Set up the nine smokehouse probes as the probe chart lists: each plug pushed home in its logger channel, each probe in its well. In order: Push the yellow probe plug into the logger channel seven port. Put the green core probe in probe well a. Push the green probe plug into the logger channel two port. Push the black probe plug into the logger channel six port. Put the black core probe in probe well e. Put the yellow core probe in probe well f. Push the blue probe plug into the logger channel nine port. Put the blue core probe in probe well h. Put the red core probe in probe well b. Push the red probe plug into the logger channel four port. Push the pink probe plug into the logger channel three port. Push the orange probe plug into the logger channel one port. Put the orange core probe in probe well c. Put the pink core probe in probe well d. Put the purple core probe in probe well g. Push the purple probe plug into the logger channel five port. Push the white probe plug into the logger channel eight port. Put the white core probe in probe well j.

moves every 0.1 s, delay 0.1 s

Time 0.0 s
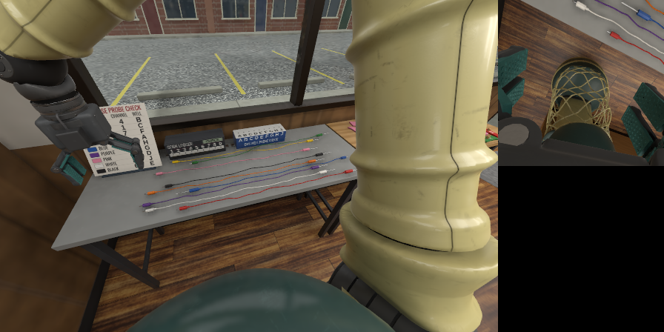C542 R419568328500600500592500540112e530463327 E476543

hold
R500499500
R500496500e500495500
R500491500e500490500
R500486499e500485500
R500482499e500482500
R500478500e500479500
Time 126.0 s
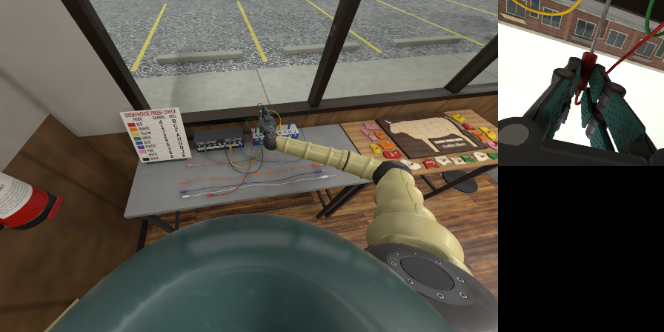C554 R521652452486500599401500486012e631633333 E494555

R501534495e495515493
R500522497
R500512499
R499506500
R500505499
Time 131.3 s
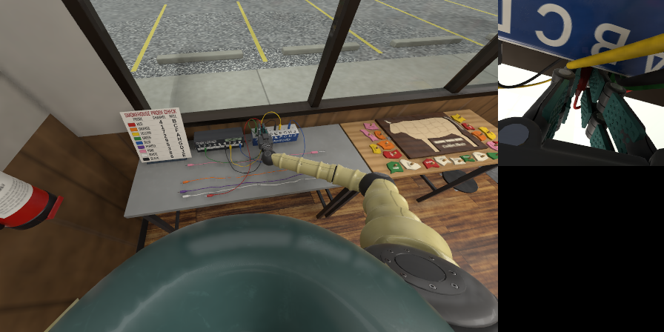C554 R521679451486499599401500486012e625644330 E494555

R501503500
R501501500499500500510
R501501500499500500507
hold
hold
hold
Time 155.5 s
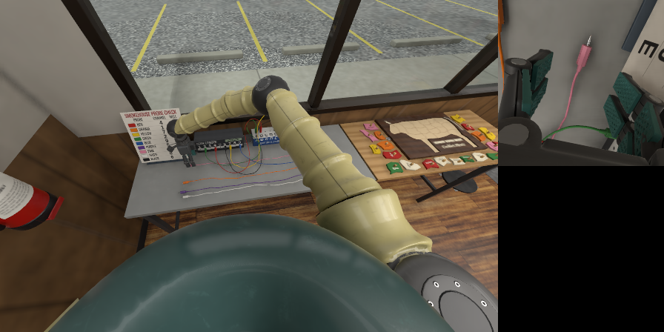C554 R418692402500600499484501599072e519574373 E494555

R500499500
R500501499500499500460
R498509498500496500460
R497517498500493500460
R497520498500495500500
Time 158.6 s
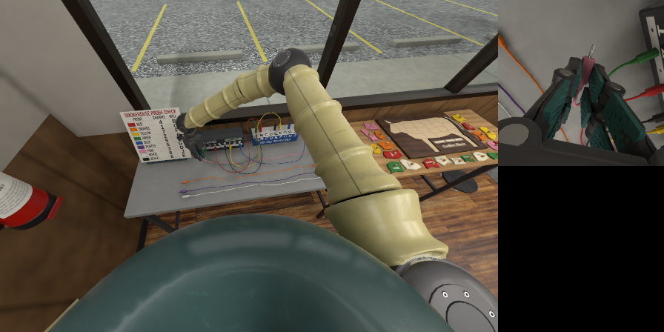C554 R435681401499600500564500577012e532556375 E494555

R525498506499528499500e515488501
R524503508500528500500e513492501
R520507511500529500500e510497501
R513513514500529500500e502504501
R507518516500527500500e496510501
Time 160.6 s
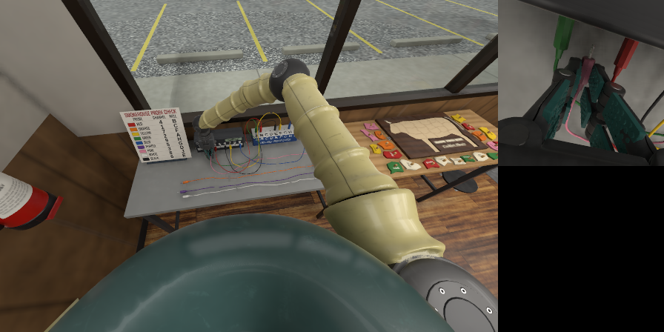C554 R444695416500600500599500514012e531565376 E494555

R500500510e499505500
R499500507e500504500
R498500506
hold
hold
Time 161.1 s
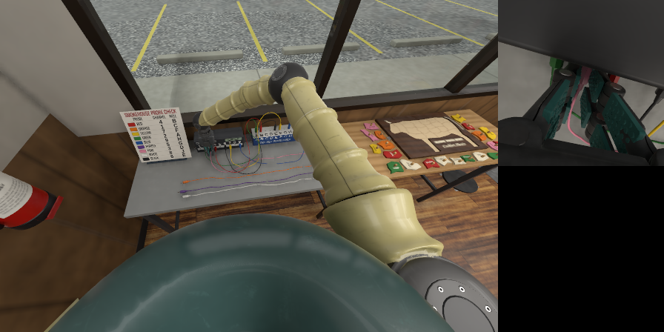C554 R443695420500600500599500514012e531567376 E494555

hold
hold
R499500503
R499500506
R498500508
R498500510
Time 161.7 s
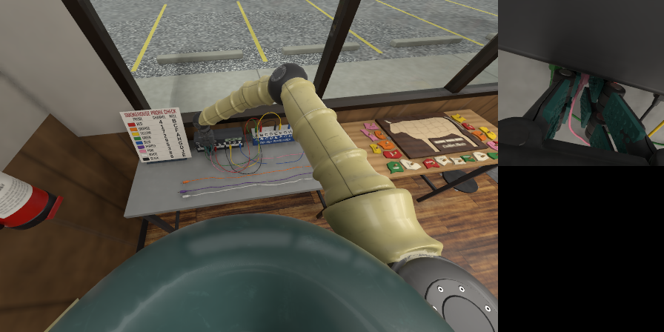C554 R443695421500600500599500514012e530567376 E494555

hold
hold
hold
R499500503
R500500501501500500510
R500500500501500500508
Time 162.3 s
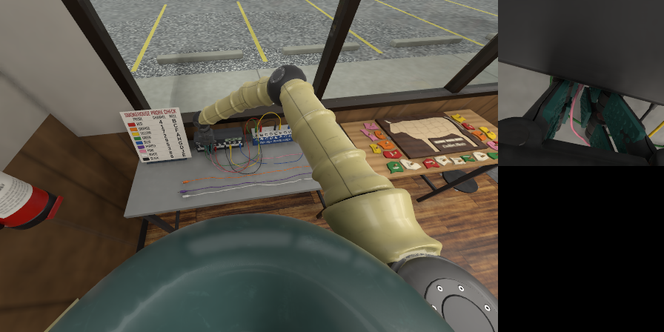C554 R443695422500600500599500514012e530568376 E494555

hold
hold
hold
hold
hold
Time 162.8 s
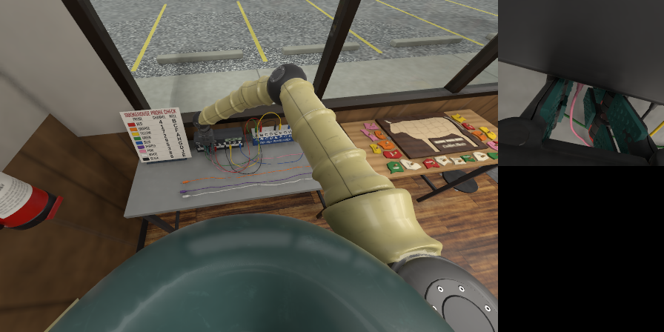C554 R443695422500600500599500514020e530567376 E494555

R500480495500497500500
R500460490500494500500e513469500
R498454485500486500500
R495463479499477500500
R488473474499473500500
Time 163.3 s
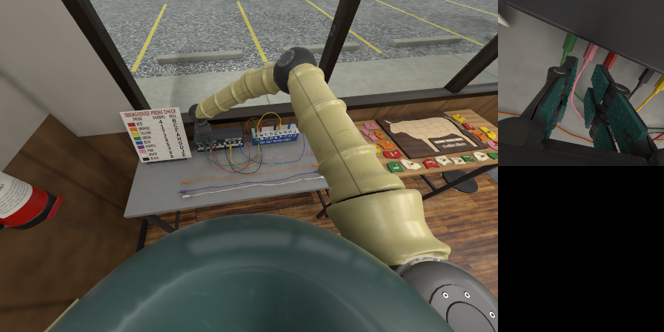C554 R442678416500600500594500534020e534554376 E494555

R484482468500473500500e499486498
R481490464500473500500e495493498
R480495464500474500500e491498498
R479499463499474499500e487502498
R478501463499473499540e485501497
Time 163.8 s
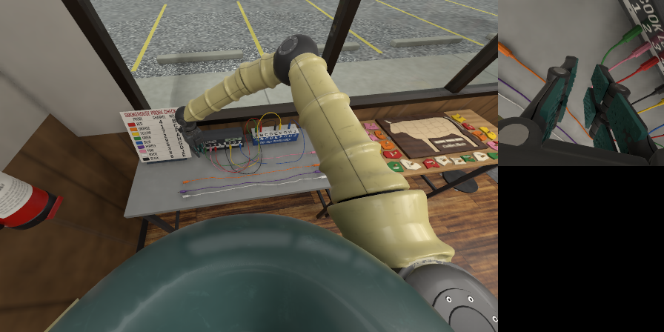C554 R432673398500600500566500575020e530550374 E494555

R478503464500473500540e484503497
R479504464500474500540e485505497
R480507465500474500529
R481512466500474500500
R483520471500474500500e484518498
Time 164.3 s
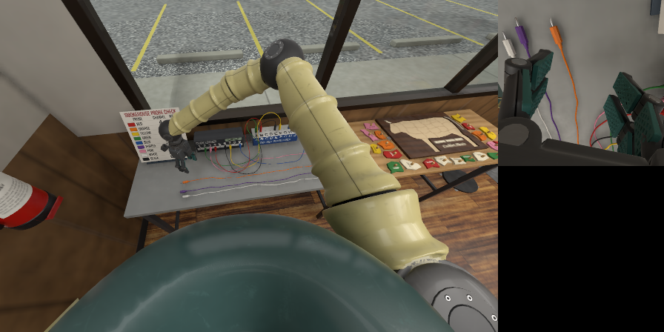C554 R420676379500600500522499598072e521553372 E494555

R487528478500475500500e485525499
R493532489499481501500
R498530497500488501500
R501519500500494500500
hold
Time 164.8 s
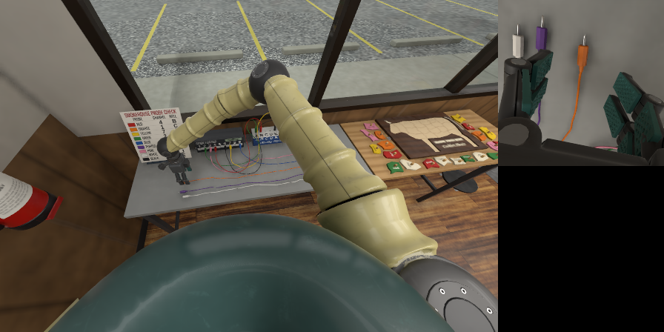C554 R417691373500600500491500600072e515564372 E494555

hold
hold
R499505500500495500460
R498509500500489500460e499509500
R498511499500486500461e499512500
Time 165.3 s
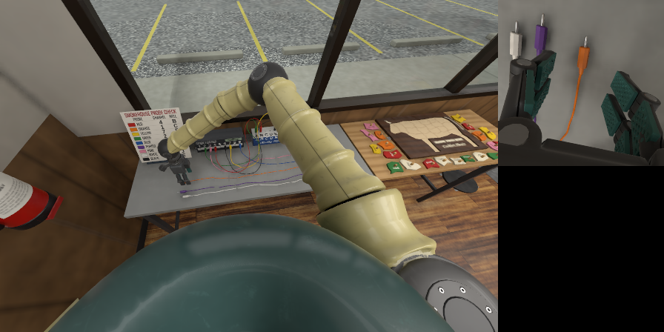C554 R416693373500600500483500599044e515566372 E494555

R499511500500487500500e500510500
R500514500500492500500
R500516500
R500515499
R500510500
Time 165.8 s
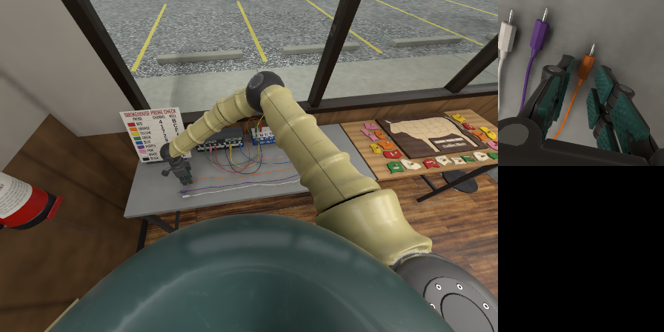C554 R416700373500600500471501596027e513571372 E494555

R500507500
R500505499
hold
R500503500e503504502
Re504505501
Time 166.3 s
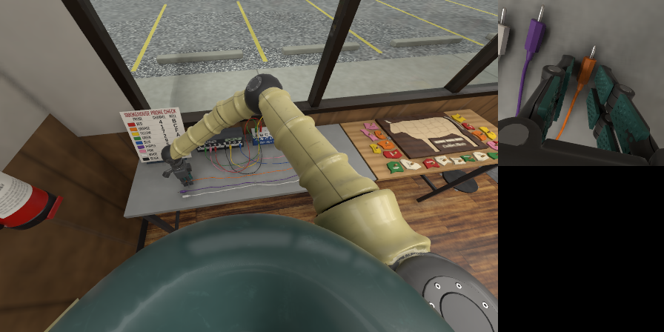C554 R416702373500600500471500596027e513573372 E494555

R500503500500500500490
R500503500500500500490
R500503500500500500476
hold
hold
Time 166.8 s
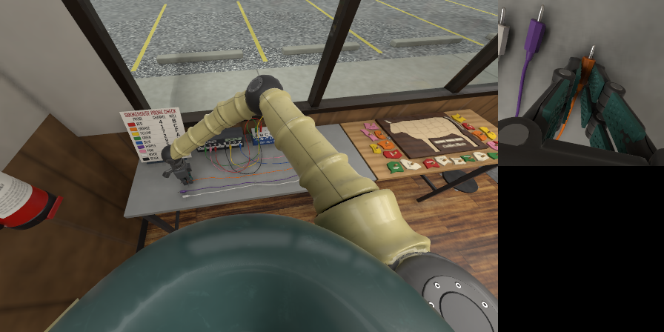C554 R416702373500600500471500596012e513573372 E494555

hold
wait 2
R503485501500504500500
R507470502500510500500e513477504
R508466505500518500500
R508473506499524500500
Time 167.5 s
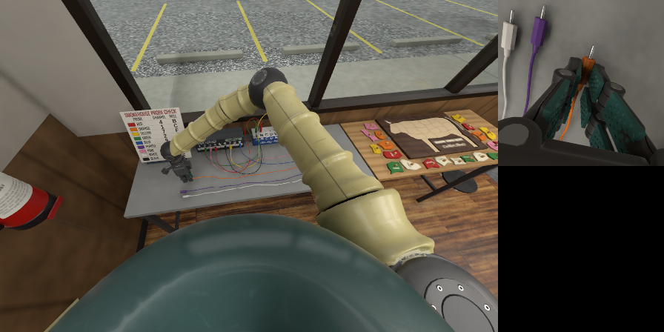C554 R419693374500600500486500599012e517566373 E494555

R507478511499526500500
R508481515500526500500e512485502
R510484517500527500500
R511487518500527500500
R511489522500526500500e510492502
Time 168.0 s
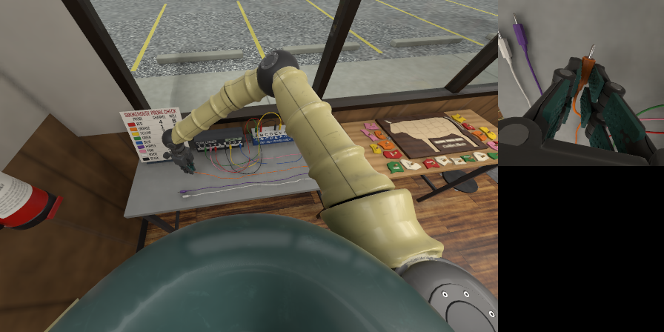C554 R423683382500600500535500594012e522556373 E494555

R510493522500526500500
R510496523499526500500
R510497523500526500500
R510499524500526500500e506498501
R509500524500527500500e505503502
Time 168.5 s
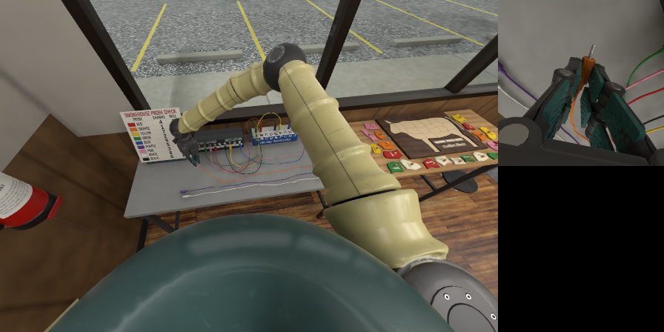C554 R429681394500600500575500566012e526554374 E494555

R507505524500527500500e502505501
R505509523501526500500e497505500
R503513520500526500500e494509500
R501516519500525500500e492513500
R499521518500517500500e491520500
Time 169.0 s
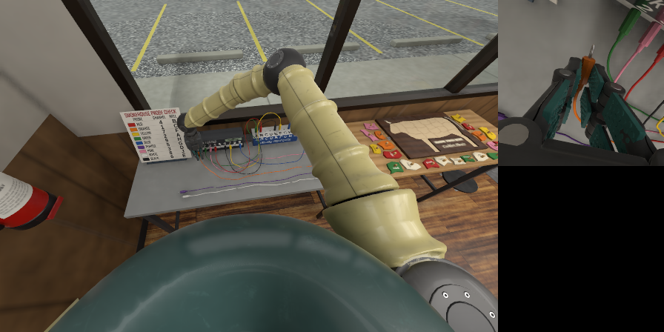C554 R432686406500600499597500522012e525559374 E494555

R498521517501509500500e492522500
R498514509e494512499
R499504503
hold
hold
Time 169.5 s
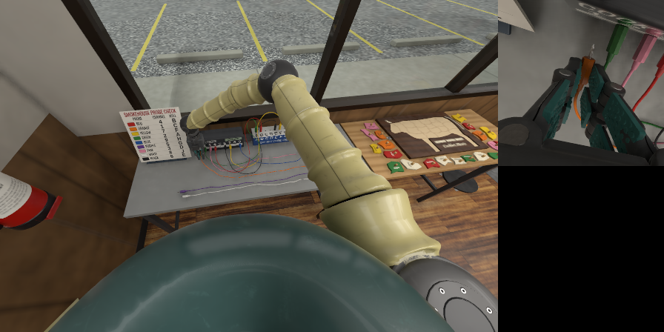C554 R431691411500600500599500514012e523564374 E494555

hold
R496507501
R491512503
R492509508
R495501514
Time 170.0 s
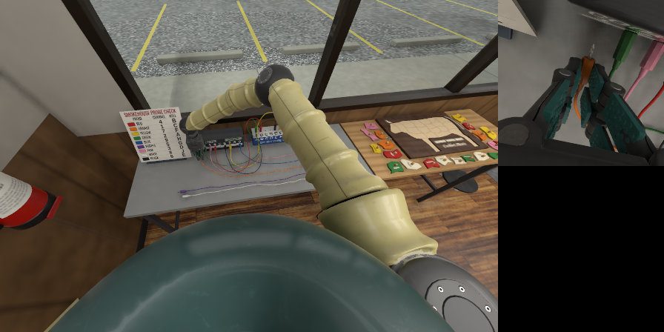C554 R429695412500600500599500515012e520568374 E494555

R498498513
R499499509
R499500507
R499500506
R499500504
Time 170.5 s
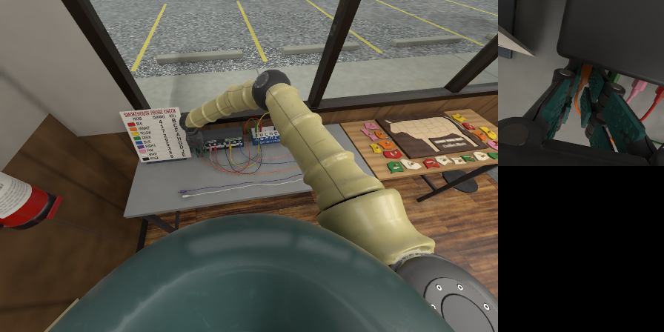C554 R428694417500600500599500514012e518570373 E494555

R499500502500500500500e502505501
Re502504501
hold
R500500502
R499500503
R499500505
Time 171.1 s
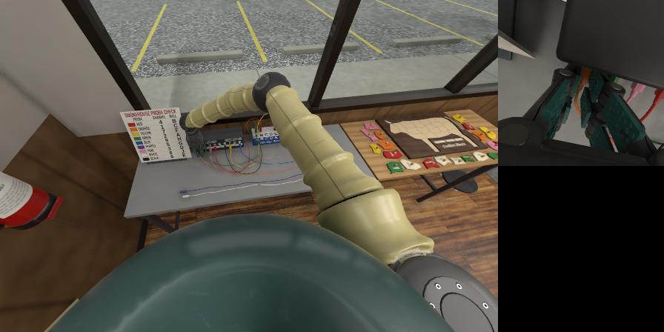C554 R428695418500600500599500514012e519572374 E494555

hold
hold
hold
R499500503
R499500505
R499500507
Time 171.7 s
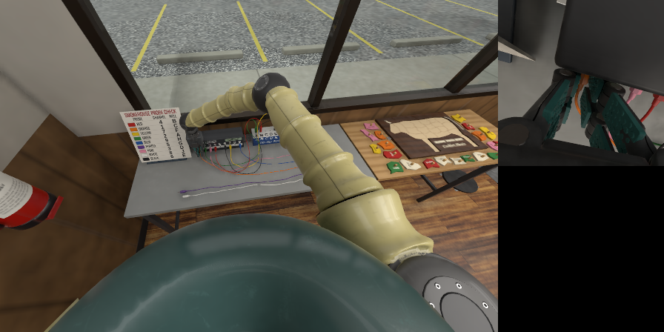C554 R428695419500600500599500514012e518572373 E494555

R499500509
hold
R499501506
hold
hold
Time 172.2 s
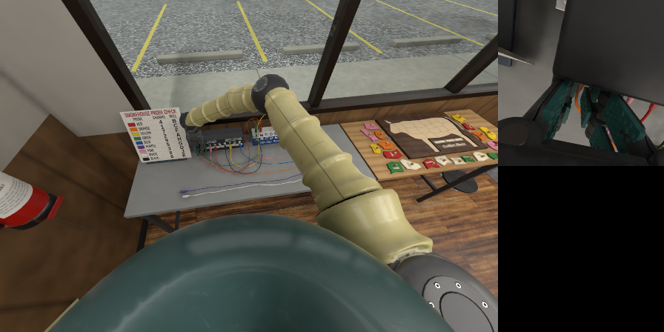C554 R427695420500600499599500514012e517573373 E494555

R499500503
R500500501501500500510
R500500501500500500508
hold
hold
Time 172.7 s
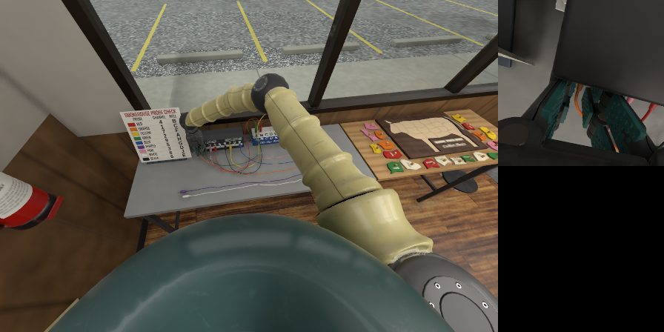C554 R428695420500600499599500514020e518573373 E494555

R500500499
hold
hold
hold
R501478495501501500500
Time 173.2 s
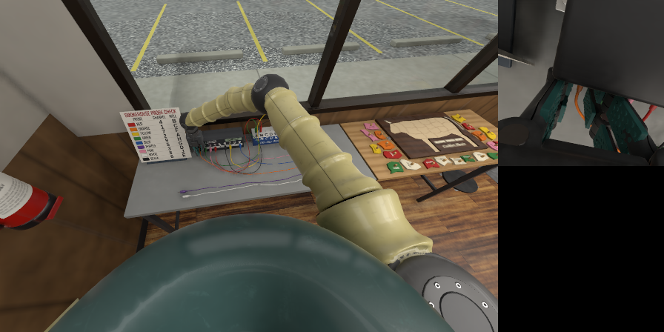C554 R428695420500600500599500514020e518573373 E494555

R504456490501503500500e515461503
R513448488500507500500
R524455487499511500500
R535465489499512500500e534458502
R544475489499513500500e541465502
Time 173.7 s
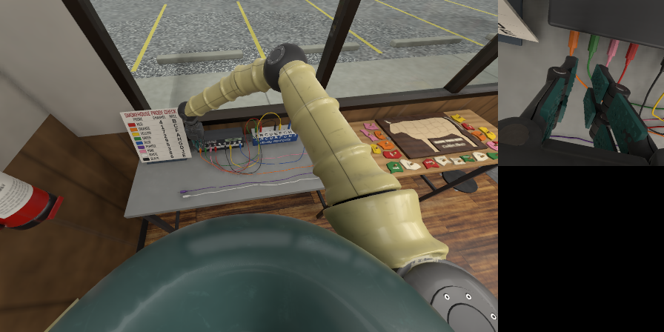C554 R437673414500600501600500500020e530550374 E494555

R550484490499513500500e543468500
R553488491499513500500e542472499
R553490491499513500500e542476498
R553491492499513499500e541477496
R553491492499512499500e539477494
